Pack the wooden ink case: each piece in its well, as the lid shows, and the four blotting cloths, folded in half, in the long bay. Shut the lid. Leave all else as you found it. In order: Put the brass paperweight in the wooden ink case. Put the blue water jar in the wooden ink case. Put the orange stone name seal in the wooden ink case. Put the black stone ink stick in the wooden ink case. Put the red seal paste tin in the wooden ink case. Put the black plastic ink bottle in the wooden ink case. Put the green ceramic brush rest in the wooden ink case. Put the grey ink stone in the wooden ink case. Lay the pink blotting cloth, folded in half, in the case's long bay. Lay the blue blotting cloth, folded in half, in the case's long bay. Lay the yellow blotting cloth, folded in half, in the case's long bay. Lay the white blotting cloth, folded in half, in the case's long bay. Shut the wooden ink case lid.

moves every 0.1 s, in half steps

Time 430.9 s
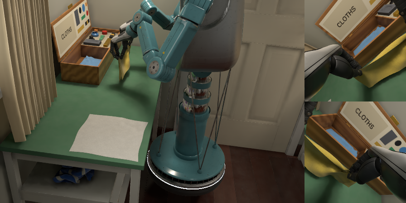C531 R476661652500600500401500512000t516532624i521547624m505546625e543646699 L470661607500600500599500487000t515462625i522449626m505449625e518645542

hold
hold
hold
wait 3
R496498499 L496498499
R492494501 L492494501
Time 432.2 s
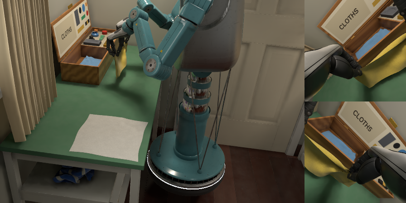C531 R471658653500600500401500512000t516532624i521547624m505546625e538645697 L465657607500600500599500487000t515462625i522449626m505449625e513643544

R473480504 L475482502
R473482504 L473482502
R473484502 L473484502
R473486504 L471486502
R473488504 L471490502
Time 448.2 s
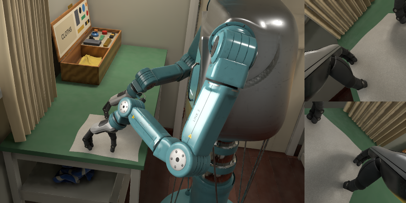C531 R476693519499600500401499516064t515507624i521586625m504586626e552648568 L466693473499600500599501483064t515493625i521414625m504413625e532646408

Rm500502501 Lt502498500
Lm500497500
L500506500t502497500
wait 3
R500508500500500500500
Rm500502500
R500506500 Lt503498500
Rt501502501 Lm500499501
Rm500502500
hold
Rt501502500
Rt501500500i500499500
Rt501504500i500497500m500498500
Rt501508500i500494500m500496500 Lm499498500
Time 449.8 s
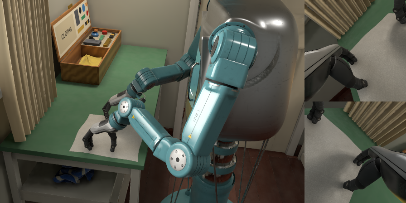C531 R476693519499600500401499516064t515507625i521585625m504587625e552648568 L465693473499600500599501483064t516493624i521414625m504414626e532646408

Rt501509500i500494500 Lt501498499
Rt501507500
Rt501506500i500499500m500497500 Lt501498500
Rt501509500i500498500m500496500 Lt500494500i500506500m500505500
Rt501514499i500494500m500494500 L500506498t499493501
Ri500494499m500494499 Lt499494500
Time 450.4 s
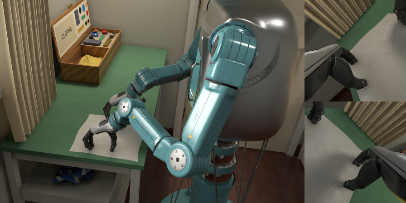C531 R476693519499600500401499516057t515509625i521579625m504584625e552648568 L465693473499600500599501483061t516491624i521417625m504414625e532646408

Rt501515498i500494499m500494499 Lt499499500i500505500m500505500
Rt501514498i500494499m500494499 Li500505500m500505500
Rt501514499m500495500
Rt501513499i500495500m500495500 Li500505500m500505500
Rt501512499i500496500m500495500 Li500505500m500505500
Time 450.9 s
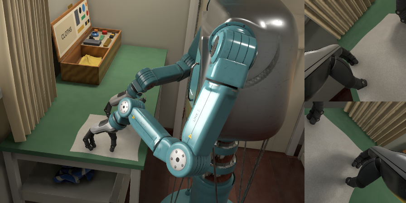C531 R476693519500600500401500516038t515519624i521570624m504576624e552648568 L465693473499600501599501483055t515491624i521424625m504418625e532646408

Rt501512498i500495500m500495500 Lm500505500
Rt501512498i500495499m500495500 Li500504500m500505500
Rt501512498i500495499m500496500 Li500504500m500502500
Rt501510498i500496499m500496499 Li500504500m501500500
Rt501507499i500497500m500496500 Li501504500
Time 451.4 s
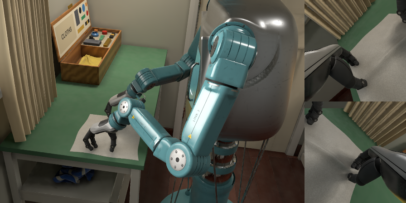C531 R476693519499600500401499516017t516533622i521562624m504569624e552649568 L465693473498600501599502484051t515492624i521432625m504419625e532646408

Ri500497500m500496500 Li501504500
Rt500503500i500497500m500496500 Li500504500
Rt500504499i500496499m500495499 Li500505500
Ri500496499m500495499 Li500505500
Rt500504499i500496499 Li500506500
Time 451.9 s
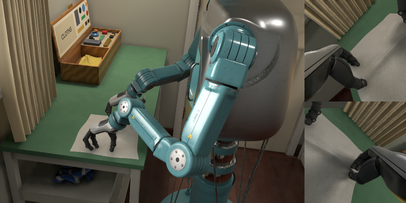C531 R476693519499600500401499516011t516537622i521560624m504565624e553649568 L465693473499600501599502484049t515491624i521435626m504419625e532646408

Ri500495499m500497500 Lt500497501i500502500
Rt500504499 Lt500492500i500505498m500502499
Rm500498500 Lt501487499i499508497m500505499
Rt500503500i499497500 Lt501484498i499509497m500506499
Rm500497500 Lt501485498i499507498
